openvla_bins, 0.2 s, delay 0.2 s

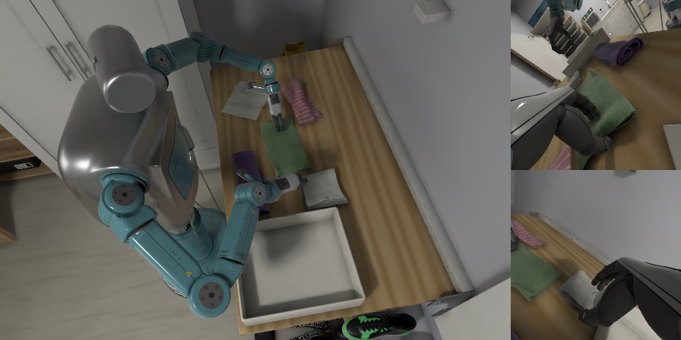R 107 56 1124, 16 24 96, 90 -42 -5, 51, tips 15 14 124, 21 79 125, 4 80 125. L 91 -194 1447, 18 61 77, -20 -75 63, 45, tips 15 -19 124, 21 -78 125, 4 -81 125. Base. Camera 1915, -11 -54 -84

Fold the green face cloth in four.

128 128 128 128 128 128 133 128 128 128 128 128 128 128 128 128 128 129 128 127 127 128 55 128 130 129 128 128 129 128 130 128 128 128 128
